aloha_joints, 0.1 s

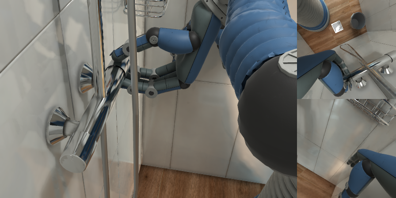R joints 118 2 -3 137 -4 58 0, 508 -288 800, 0 0 -100, 100 0 0, 154, tips 26 -17 196, 37 167 198, 7 168 200, -22 169 194. L joints 81 39 90 132 39 99 97, 674 194 1044, 97 15 -21, 21 0 98, 36, tips 27 -46 197, 37 -107 200, 7 -108 200, -22 -101 194. Torso joints 318. Camera 527 783 1426, 12 -78 -61, -98 -18 3
[1.416, 0.676, 1.569, 2.304, 0.678, 1.732, 1.700, 0.23, 0.027, -0.046, 0.197, 0.037, -0.107, 0.200, 0.007, -0.108, 0.200, -0.022, -0.101, 0.194, 2.051, 0.041, -0.050, 2.387, -0.066, 1.015, 0.006, 1.00, 0.026, -0.017, 0.196, 0.037, 0.167, 0.198, 0.007, 0.168, 0.200, -0.022, 0.169, 0.194, 0.318]

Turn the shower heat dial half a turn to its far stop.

[1.467, 0.667, 1.648, 2.203, 0.955, 1.725, 1.602, 0.14, 0.029, -0.066, 0.191, 0.037, -0.090, 0.195, 0.008, -0.099, 0.197, -0.022, -0.101, 0.194, 2.052, 0.041, -0.050, 2.387, -0.066, 1.014, 0.006, 1.00, 0.026, -0.017, 0.196, 0.037, 0.167, 0.199, 0.007, 0.168, 0.200, -0.022, 0.168, 0.194, 0.318]
